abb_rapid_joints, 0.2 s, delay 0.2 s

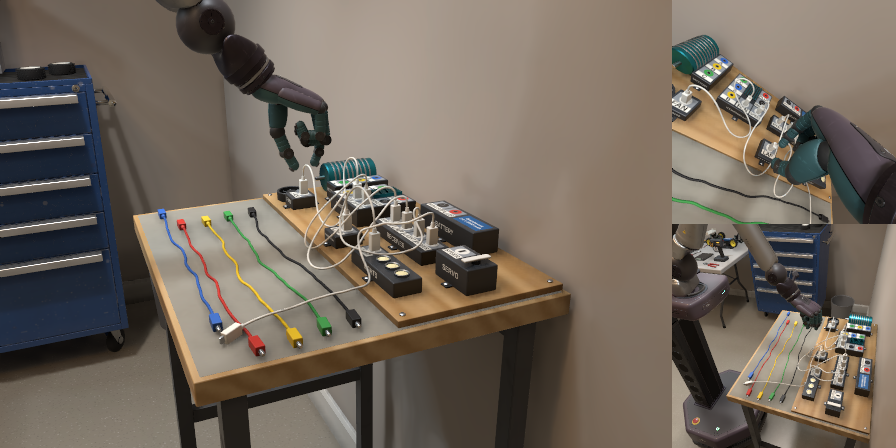R joints -14 35 -13 113 2 -9 7, 576 21 960, 8 -4 -100, 99 -7 8, 8, tips 15 31 125, 16 63 125, 6 44 74, -10 40 66, -21 39 60. Torso joints 751. Base. Camera 265 -842 1190, 36 87 -34, 92 -39 -2
MoveAbsJ [-14.0,35.2,-13.1,113.3,2.2,-8.9,7.1], vmax, fine, tool0;
g_MoveTo 7.7;
Set_thumb [15.2,30.7,124.6];
Set_index [15.7,62.8,125.3];
Set_middle [6.5,43.8,74.3];
Set_ring [-9.5,40.0,66.2];
Set_little [-21.3,38.8,59.5];
Set_torso [750.6];
Set_base [0.0,0.0,0.0];

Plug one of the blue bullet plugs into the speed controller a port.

MoveAbsJ [1.1,32.8,9.4,126.5,-4.7,-20.4,16.6], vmax, fine, tool0;
g_MoveTo 7.5;
Set_thumb [15.2,30.8,124.6];
Set_index [15.6,62.7,125.3];
Set_middle [5.7,43.7,74.1];
Set_ring [-9.5,40.0,66.3];
Set_little [-20.8,39.0,59.3];
